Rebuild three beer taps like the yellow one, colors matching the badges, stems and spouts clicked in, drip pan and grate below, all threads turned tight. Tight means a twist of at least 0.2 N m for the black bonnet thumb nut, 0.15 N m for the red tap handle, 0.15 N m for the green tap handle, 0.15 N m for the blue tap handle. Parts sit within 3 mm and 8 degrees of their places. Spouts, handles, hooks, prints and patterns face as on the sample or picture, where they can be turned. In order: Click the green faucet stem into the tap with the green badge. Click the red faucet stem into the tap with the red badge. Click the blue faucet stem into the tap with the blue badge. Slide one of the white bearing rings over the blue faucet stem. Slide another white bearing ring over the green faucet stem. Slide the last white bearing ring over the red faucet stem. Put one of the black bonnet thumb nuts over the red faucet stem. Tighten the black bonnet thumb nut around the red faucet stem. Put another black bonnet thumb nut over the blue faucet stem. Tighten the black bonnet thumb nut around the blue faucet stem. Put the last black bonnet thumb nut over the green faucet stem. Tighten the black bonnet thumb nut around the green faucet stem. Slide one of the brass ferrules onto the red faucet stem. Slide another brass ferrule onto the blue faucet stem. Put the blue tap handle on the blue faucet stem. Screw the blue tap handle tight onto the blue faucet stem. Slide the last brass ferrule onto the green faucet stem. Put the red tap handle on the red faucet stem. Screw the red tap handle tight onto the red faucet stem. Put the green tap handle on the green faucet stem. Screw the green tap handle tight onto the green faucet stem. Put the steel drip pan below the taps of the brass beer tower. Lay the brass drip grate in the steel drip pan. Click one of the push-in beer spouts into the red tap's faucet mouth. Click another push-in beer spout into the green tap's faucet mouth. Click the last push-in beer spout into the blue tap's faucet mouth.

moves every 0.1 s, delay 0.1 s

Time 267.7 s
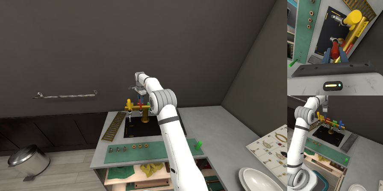C532 R496623421500600499463501593026e522558332

R502500500500559500500
R502500499500559499500
R502500499500559499500
R502500499500559499500
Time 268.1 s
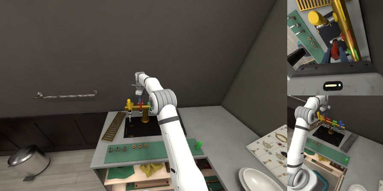C532 R496623421500600499537501593026e522558332

R502500498500559499500
R502500498499559499500
R501500498499559499500
R501500497499559499500
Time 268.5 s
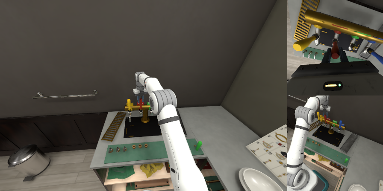C532 R496623421500600500595500532026e521558332

R501500497499559500500
R500500497499559500500
R500500497499559500500
R499500497499559500500
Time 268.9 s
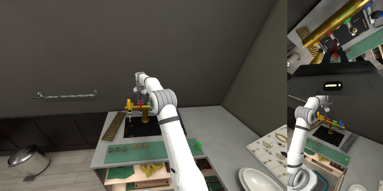C532 R496624421500600500586500449026e521558332

R499500497499559500500
R499500497499559500500
R499500498499559501500
R498500498499558501500
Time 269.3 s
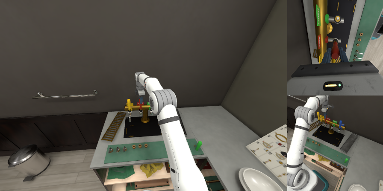C532 R496624421501600500516500401026e521558332

R498500498500556501500
R498500499500546501500
R498500499500535501500
R498500500500529501500
